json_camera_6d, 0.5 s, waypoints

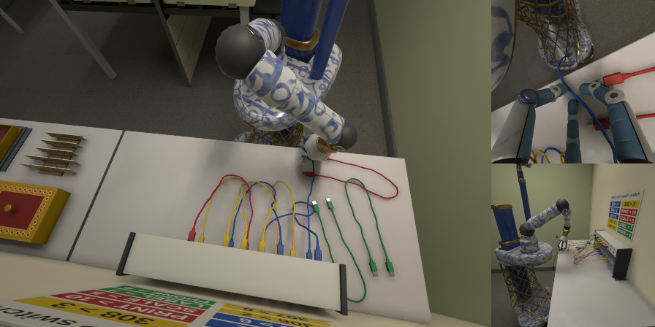R 226 -39 822, -8 13 99, 38 92 -9, 24, tips 0 -20 147, 17 10 147, -17 10 147. Base. Camera 1566, -5 -42 -90
{"arm": {"position": [0.226, -0.039, 0.822], "rotation": [0.923, -0.364, 0.124, 0.376, 0.923, -0.087], "gripper": 0.024, "thumb": [0.000, -0.020, 0.147], "index": [0.017, 0.010, 0.147], "middle": [-0.017, 0.010, 0.147]}, "base": [0.000, 0.000, 0.000]}

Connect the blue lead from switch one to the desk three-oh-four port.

{"arm": {"position": [0.226, -0.039, 0.821], "rotation": [0.923, -0.364, 0.124, 0.376, 0.923, -0.087], "gripper": 0.002, "thumb": [0.000, -0.008, 0.147], "index": [0.007, 0.005, 0.147], "middle": [-0.008, 0.004, 0.147]}, "base": [0.000, 0.000, 0.000]}
